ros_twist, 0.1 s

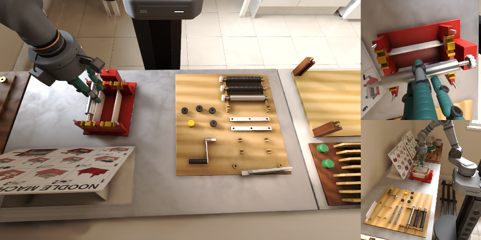R 469 -177 148, -1 2 -100, -88 -48 0, 37. Base. Camera 764 80 632, -37 3 -93, 3 100 2

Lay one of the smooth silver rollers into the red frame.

twist: {linear: {x: -0.004, y: -0.017, z: -0.047}, angular: {x: 0.04, y: 0.01, z: -0.04}}
gripper: {position: 0.030}
cmd_vel: {linear: {x: 0.000, y: 0.000}, angular: {z: 0.00}}
